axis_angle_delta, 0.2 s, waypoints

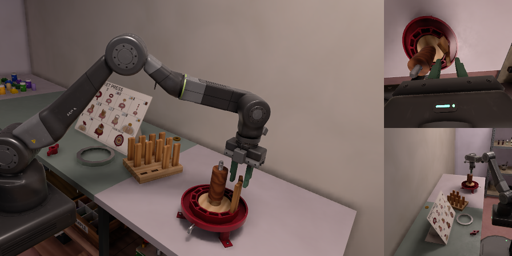R 455 -537 198, 0 0 -100, 0 -100 0, 34. Base. Camera -235 -815 643, 76 52 -38, 60 -79 11

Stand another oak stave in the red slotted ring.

position: 0.1 1.0 3.9; rotation: 0.10 0.08 -0.99 0.8
